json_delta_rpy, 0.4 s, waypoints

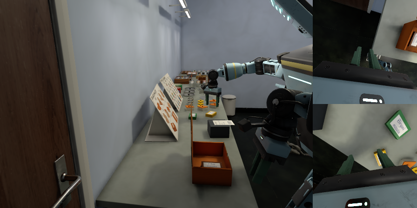R 378 -637 123, -1 0 -100, 77 -64 -1, 70. L 373 332 200, 26 -1 -96, -5 -100 0, 22. Base. Camera 558 873 552, 14 -95 -27, -99 -13 -4

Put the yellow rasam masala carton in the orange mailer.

{"right": {"position": {"x": -11.5, "y": -106.8, "z": -37.1}, "rotation": {"roll": -0.5, "pitch": -0.3, "yaw": 10.6}}, "left": {"position": {"x": 0.2, "y": 0.0, "z": -0.3}}}
